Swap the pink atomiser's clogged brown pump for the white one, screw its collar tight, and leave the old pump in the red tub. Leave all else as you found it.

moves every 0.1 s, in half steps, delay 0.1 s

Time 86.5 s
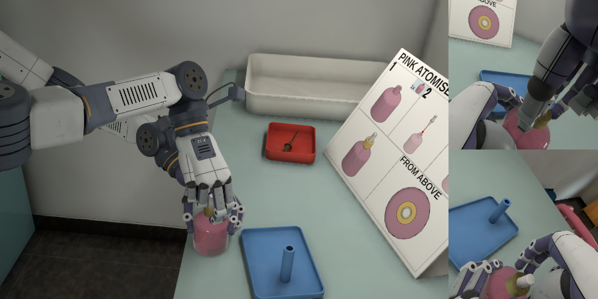C532 R504638420500600500545500411035t514521624i524571625m506571625r490540561l479540555e433579385 L504649420503547412400500497057t516489624i523417626m507415625r490457556l478458551e412630512

R500484500r500500502l500500502 Lt501478497
R500464500 L500492500t501479497i499509499m499511498
R500442500t500498500m500502500r500500502 L500480500t501480497
R491436482500498500500t500487500i500513500m500513500r500500502l500500502 L502464502i500508499
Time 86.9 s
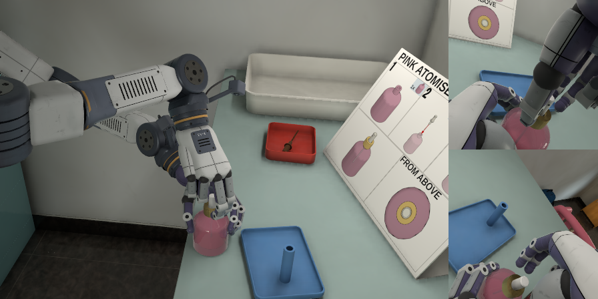C532 R504633420500600500545500411041t515519624i524575625m507575625r490540563l478540557e434577385 L504649420503548412400500497058t515489624i523417625m506415625r490457556l478458551e412630512

R476446453500492500500t500481500i500519500m500519500r500500502 L505450507498498500500t502481498
R465462425500488500500i500517500r500500502 L517450519500496500500t502480498i500509500
R459468411502486500500l501500501 L531460534500492500500t502479497
R456472407502486502500 L547474555500488500500
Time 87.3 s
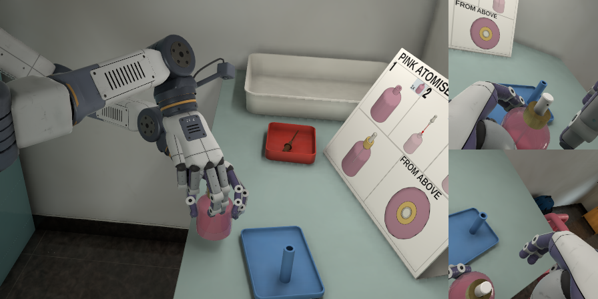C532 R499623410501600500550499413077t515501624i524593625m507593625r490540565l478539559e435570370 L506640422505547412400500495058t515489624i523417625m506415625r490457556l478458551e414629513

R455472409500484502500 L560488574500486500500t502477497i499510499m500512498
R455474409500484502500e467490387 L568496585500484500500t502476497i499511499
R455474409500484500500 L570498586498482500500
R457474411500486500500 L570500584500482500500
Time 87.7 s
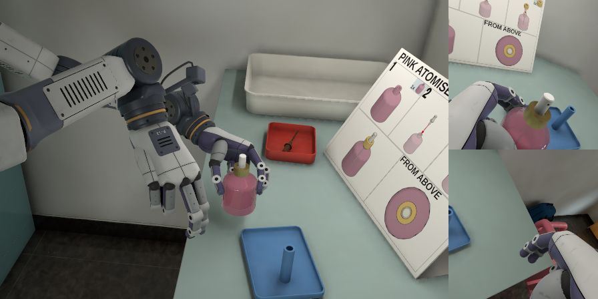C532 R490617391500600500559500419079t515500624i524594625m507594625r490540566l479539559e430567345 L519638437514547413401500484057t515489624i523417625m506415625r490457556l478458551e416625517

R460476418500488502500 L569500581500482500500
R469482437500490502500 L559504569500484500500
R479488458 L543514552500488500500e513484498
R489494480500496500500 L527522533500492500500
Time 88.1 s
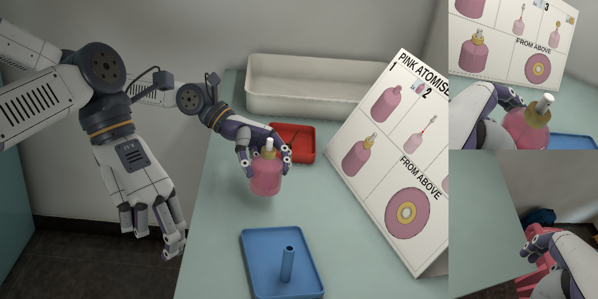C532 R483613376501600500565500424079t515500624i524594625m507594625r490540566l479539559e421565327 L532638452523547415404500474057t515489624i523417625m506415625r490457556l478458551e420621517

R496498491 L517528521
L506530509
L503532505
L500530500
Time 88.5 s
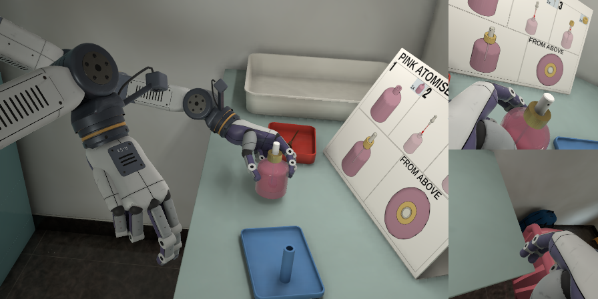C532 R482613374500600500566500425079t515500624i524594625m507594625r490540566l479539559e419564324 L535644456526547415404500471057t515489624i523417625m506415625r490457556l478458551e421620516

L500526500500498500500
L500516500
hold
hold
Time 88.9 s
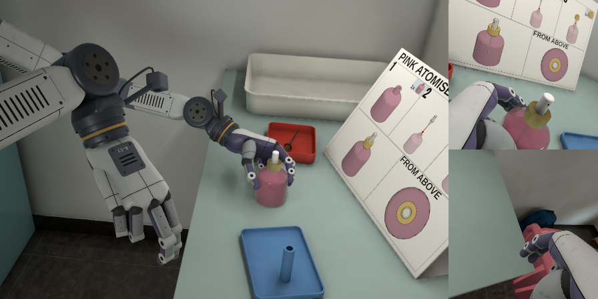C532 R482613374500600500566500425079t515500624i524594625m507594625r490540566l479539559e419564324 L535649456526547415405500470057t515489624i523417625m506415625r490457556l478458551e420621514

Lt501477497i500510499
L500500500t500489499i500505500m500506499
Lt500501500i500499500m500499500
Lt500502500i500497500m500498500
Lt501504500i500495500m500496500
